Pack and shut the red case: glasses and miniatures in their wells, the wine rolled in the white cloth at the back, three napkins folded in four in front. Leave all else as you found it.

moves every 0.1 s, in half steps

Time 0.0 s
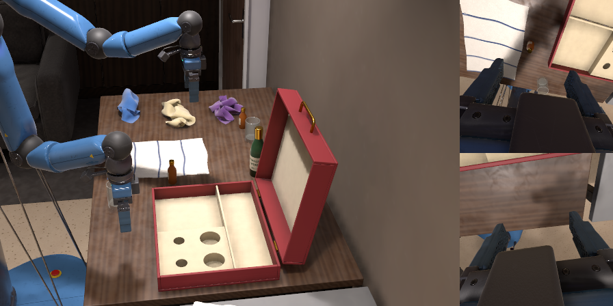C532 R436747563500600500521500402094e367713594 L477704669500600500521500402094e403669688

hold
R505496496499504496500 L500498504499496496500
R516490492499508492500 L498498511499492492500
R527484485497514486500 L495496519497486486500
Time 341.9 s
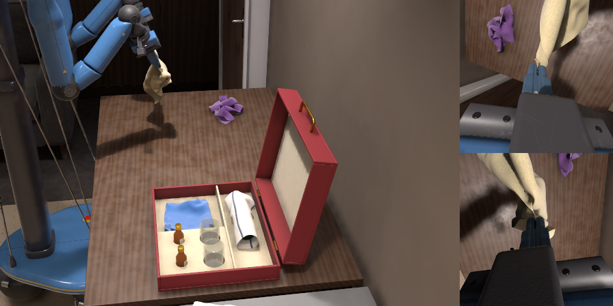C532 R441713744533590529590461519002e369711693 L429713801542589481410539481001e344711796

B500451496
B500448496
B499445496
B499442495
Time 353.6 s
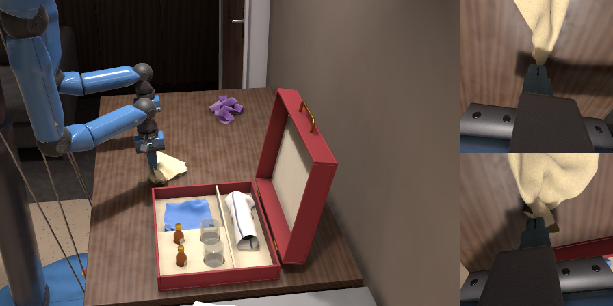C532 R442775667506600507599493515002e381711607 L432775730508600496401507485001e352711707

R473532496497500503500 L474530493501500504500
R475530497 L474530493503500503500
R480522497499500503500 L481524495503500503500
R486514497498500501500 L486516497
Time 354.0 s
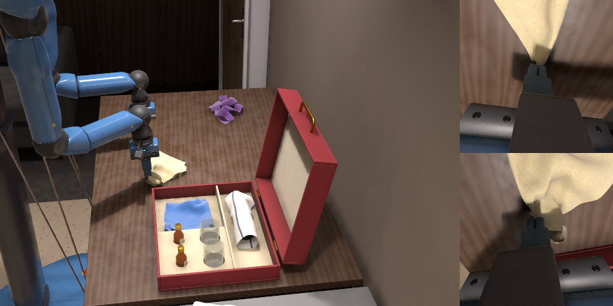C532 R437780666505600505599494515002e380711606 L427780729506600498401505485001e349711706

R493508498498500501500
L497502499
hold
hold
R500500500500500500534
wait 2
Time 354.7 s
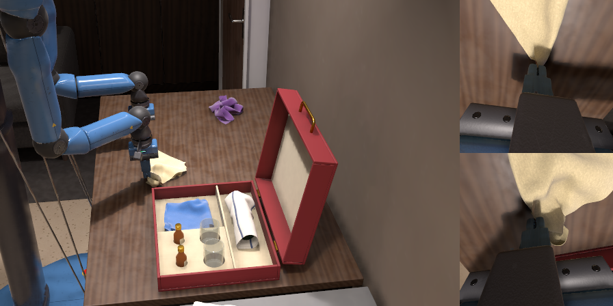C532 R437781666505600504599495515002e379711606 L427781729506600498401505485001e348711706

hold
hold
hold
hold
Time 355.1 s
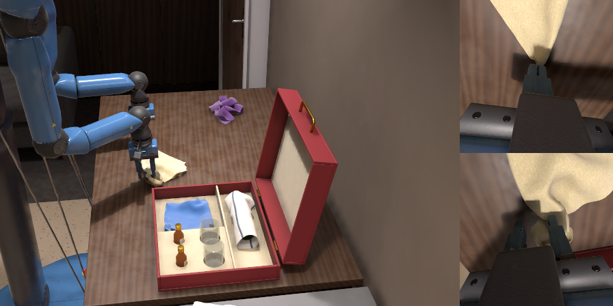C532 R437781666505600504599495515036e380711606 L427781729506600498401505485001e348711706

hold
hold
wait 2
R500484500
R500466500
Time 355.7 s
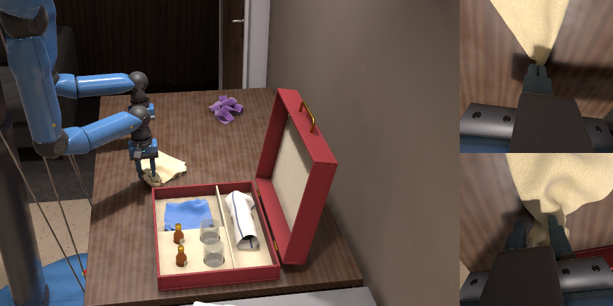C532 R437780666505600504599495515036e379711606 L427781729506600498401505485001e348711706

R500452494502504499500
R501442487506506500503
R503438480510510498500
R503440473512516498500
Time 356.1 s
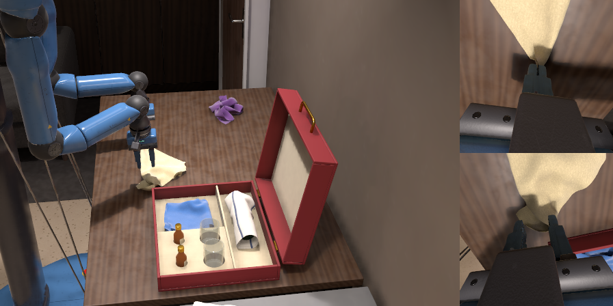C532 R437768663506599509599493511036e376711602 L427781729506600498401505485001e348711706

R504442471514518497500
R504446471516518496500
R504456477512514498500
R503470486507508497500
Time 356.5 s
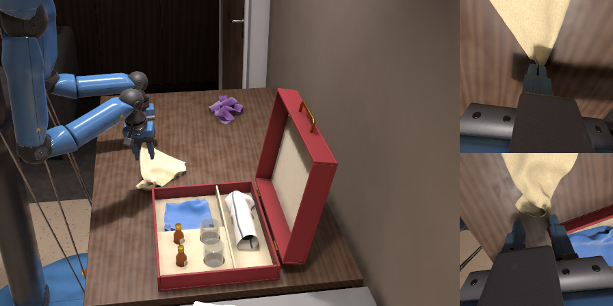C532 R438756657510598518600491497039e370711598 L427781729506600498401505485001e348711706

R502486493504504499500
R499496498
hold
hold
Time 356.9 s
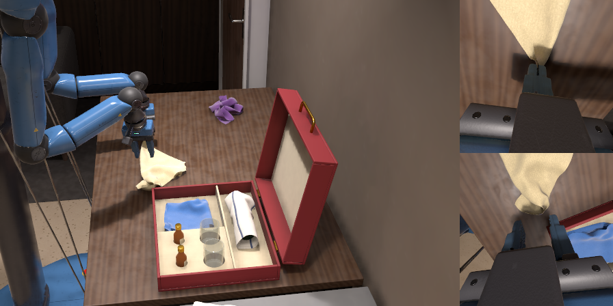C532 R438754657511597520599490495039e369711597 L427781729506600498401505485001e348711706

R508500505 L489500504500502504500
R515500511499498503500 L477500507499504509500
R522500519499496503500 L465500509499504513500
R528500523499496503500 L458500512498506518500
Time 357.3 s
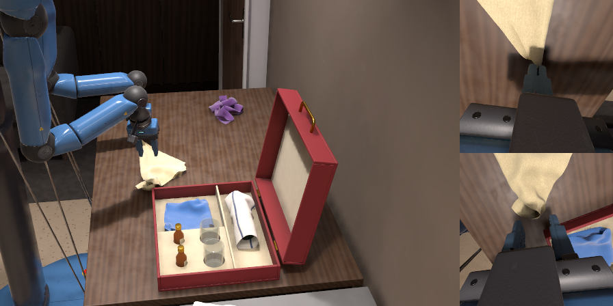C532 R442754660509598519600491497039e373711600 L421781731498600497401498487001e348711706

R532498526499496503500 L455500516498506518500
R531498524500496504500 L453500516498506518500
R531500524500496504500 L452500514499506520500
R531500524499496503500 L451500512499506520500
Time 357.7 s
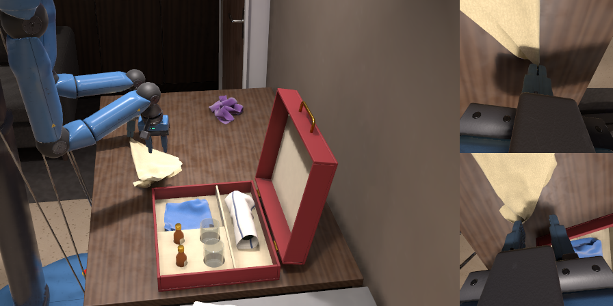C532 R449754665505598519600494500039e381711606 L411781734484599496402484492001e348710705

R529498525499496503500 L454498514499506520500
R526498524499496503500 L456498513498506518500
R522500519499496503500 L464498512499506513500
R516500513499496503500 L475500508500504511500
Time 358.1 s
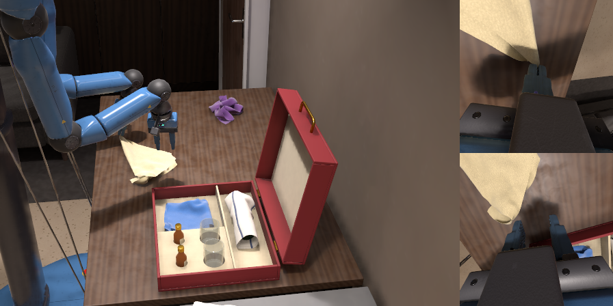C532 R454754670503598518600497504039e389710612 L402781737473596496404472497001e348710704

R508498505 L489500504
hold
hold
R500500500
R500504500 L498498501
